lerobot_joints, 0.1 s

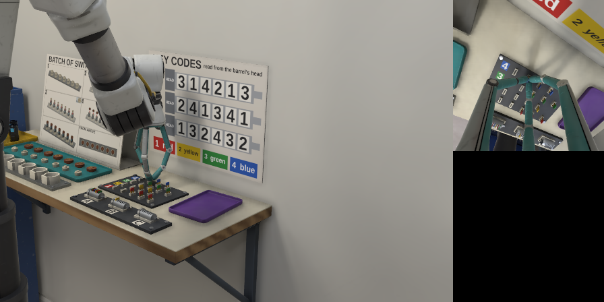R joints 35 -9 -48 68 20 -98 143, 553 97 28, 0 0 -100, -8 -100 0, 2, tips 0 -7 200, 6 5 200, -5 4 200. Torso joints 525. Camera -488 -880 524, 79 55 -28, 58 -82 3
{"j1.pos": 35.3, "j2.pos": -9.2, "j3.pos": -48.1, "j4.pos": 67.6, "j5.pos": 19.9, "j6.pos": -97.9, "j7.pos": 142.7, "grip.pos": 1, "thumb_x.pos": 0.0, "thumb_y.pos": -7.3, "thumb_z.pos": 200.0, "index_x.pos": 6.4, "index_y.pos": 4.7, "index_z.pos": 200.0, "middle_x.pos": -5.4, "middle_y.pos": 4.5, "middle_z.pos": 200.1, "t1.pos": 525.1}

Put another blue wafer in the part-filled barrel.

{"j1.pos": 35.3, "j2.pos": -9.2, "j3.pos": -48.1, "j4.pos": 67.6, "j5.pos": 19.9, "j6.pos": -97.9, "j7.pos": 142.7, "grip.pos": 0, "thumb_x.pos": 0.0, "thumb_y.pos": -0.3, "thumb_z.pos": 197.0, "index_x.pos": -1.6, "index_y.pos": -1.3, "index_z.pos": 196.0, "middle_x.pos": 1.6, "middle_y.pos": -1.5, "middle_z.pos": 196.1, "t1.pos": 525.1}
